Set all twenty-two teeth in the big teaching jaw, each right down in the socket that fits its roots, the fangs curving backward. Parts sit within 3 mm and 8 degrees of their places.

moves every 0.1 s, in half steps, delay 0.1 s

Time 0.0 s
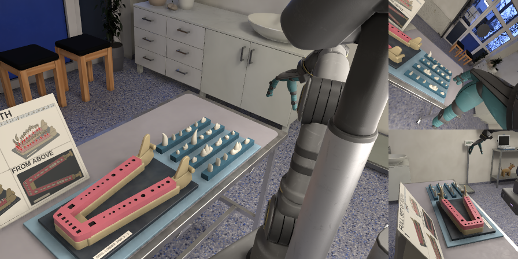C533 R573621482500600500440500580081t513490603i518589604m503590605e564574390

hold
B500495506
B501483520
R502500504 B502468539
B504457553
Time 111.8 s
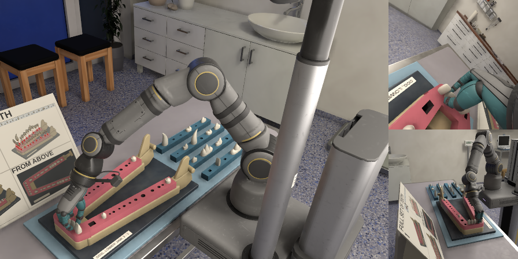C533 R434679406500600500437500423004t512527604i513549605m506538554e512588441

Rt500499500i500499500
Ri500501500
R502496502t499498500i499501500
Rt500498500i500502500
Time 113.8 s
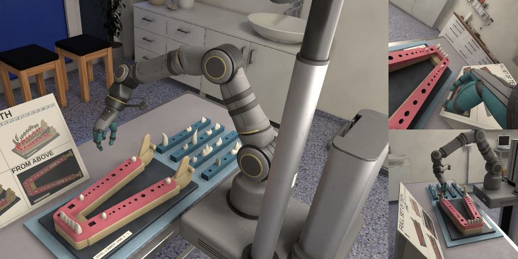C533 R446659470499600500437500423014t512521604i513558605m505536562e523584457

R643500592
R653506575
R660510564
R665514550
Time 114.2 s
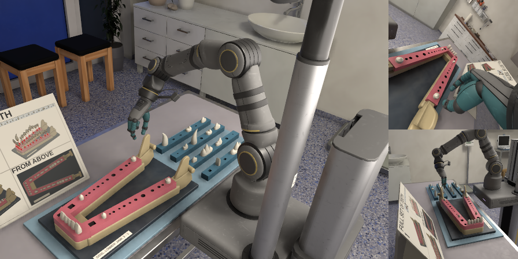C533 R469659485499600499436499423014t512521604i513558605m505536562e533581458

R665518540
R668524529
R667530521
R667538513
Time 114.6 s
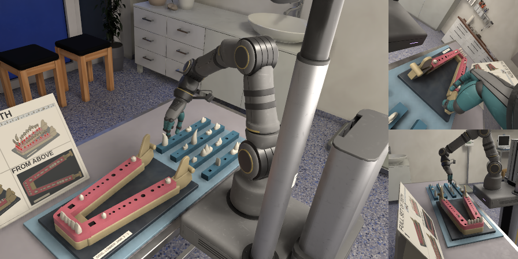C533 R497662492499600499436499423014t512521604i513558605m505536562e542577455

R664548508
R653562503
R635574501
R599576499
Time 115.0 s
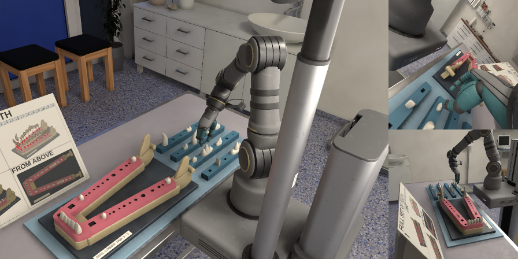C533 R523671493499600499436499423014t512521604i513558605m505536562e548576455

R560570497e496516539
R528548497
hold
hold
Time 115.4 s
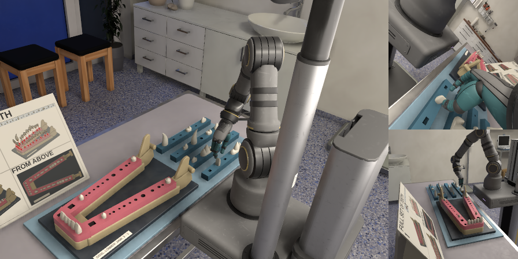C533 R533681493500600499436499423014t512521604i513558605m505536562e548578461

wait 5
R498500500
hold
hold
R498518500502500502500
R498534502
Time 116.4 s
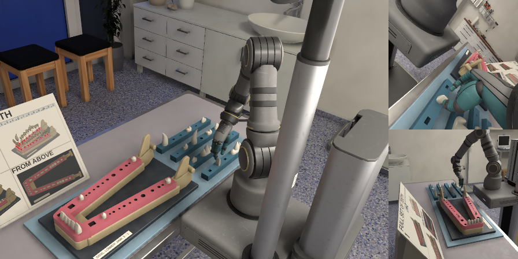C533 R533682493500600499436500423014t512521604i513558605m505536562e548579461

R498542502
R498538502t500502501i499497500
R498528500t501504500i500495500
R498518500t500504500i500495500
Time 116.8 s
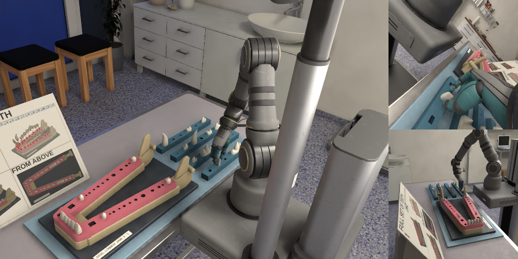C533 R533687493500600500436500423013t512521604i513558605m505536562e547581465

Rt500505500i500494500
Rt500504500i500494500
Rt500504500i500494500
Rt500501500i500498500
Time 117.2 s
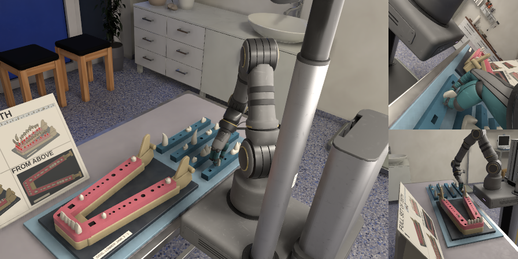C533 R533690493499600500436500423006t513526605i513551606m505536562e547582467

Rt500505499i501495498m500500499
Rt501507498i502493497m500500497
hold
Rt501509498i501492498m500500497
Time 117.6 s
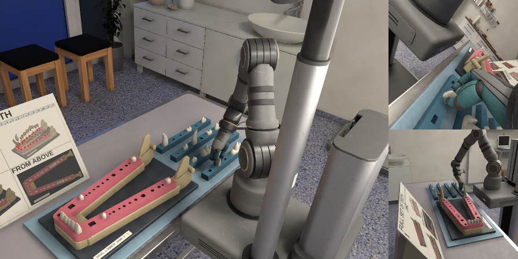C533 R533690493500600500436500423004t513526605i513549605m505537561e547582467

Rm500500497
hold
R500490500
R500472500t501508498m500500497
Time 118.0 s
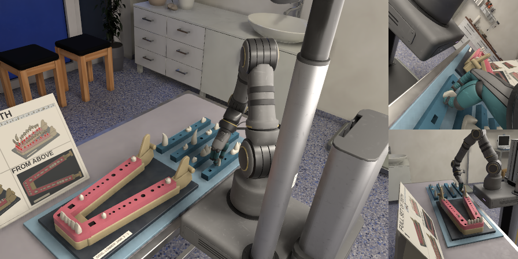C533 R533690493500600500436500423004t513527605i513549606m505537558e547581467

R496444500
R492416501
R470398501
R438388503
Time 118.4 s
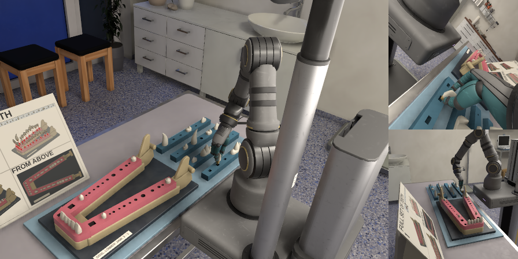C533 R532682493500600500436500423004t513527605i513549606m505537555e548579461

R400394503
R372408504
R355428500
R345442497
